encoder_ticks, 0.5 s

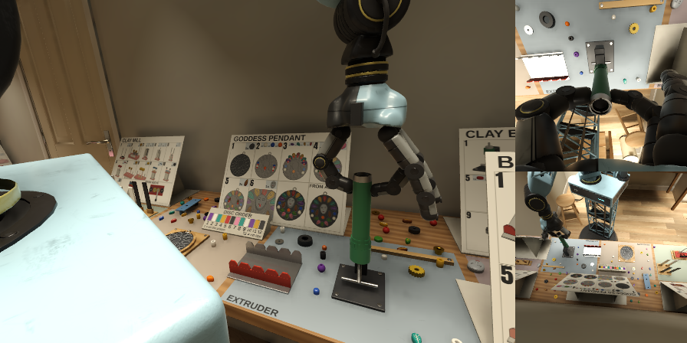R joints -53 35 -57 132 50 39 30, 530 39 984, 0 0 -100, 31 -95 0, 24, tips 0 -25 158, 30 101 174, 0 22 160, -30 94 176. Torso joints 565. Camera 153 -163 1141, 59 77 -26, 78 -62 -8
1445,2445,1396,3546,2616,2491,2393,24,0,-25,158,30,101,174,0,22,160,-30,94,176,565

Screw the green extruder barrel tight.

1426,2461,1371,3548,2641,2506,2509,8,0,-16,153,30,100,174,0,5,151,-30,95,176,565
